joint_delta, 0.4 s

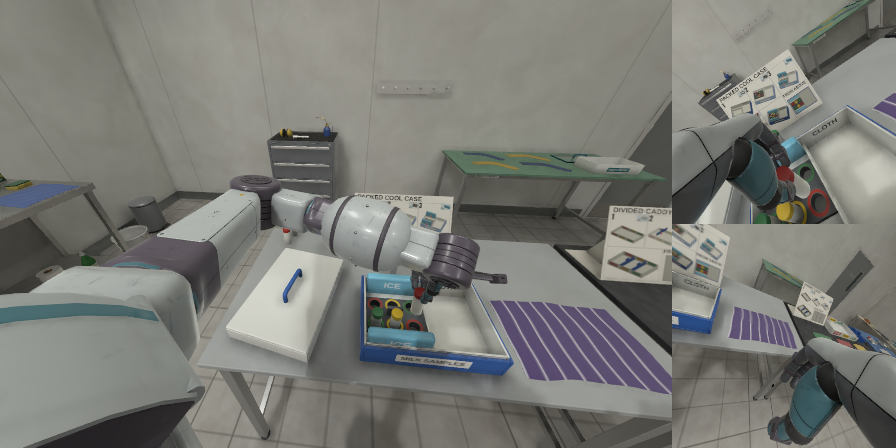R joints 85 102 -82 139 55 -52 51, 460 -424 231, 0 0 -100, 100 0 0, 60, tips 22 18 153, 30 98 155, 6 98 155. L joints 95 43 -90 122 43 -101 110, 629 128 194, 1 0 -100, -84 -54 -1, 24, tips 22 -35 154, 30 -79 154, 6 -80 155. Torso joints 525. Base. Head 39 34. Camera 150 55 700, 65 52 -56, 63 -78 0

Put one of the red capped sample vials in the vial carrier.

R500501500501500500500499t500500500i500500500m500500500 L471484470485461520525485t500488497i500506499m500506498 B500500500
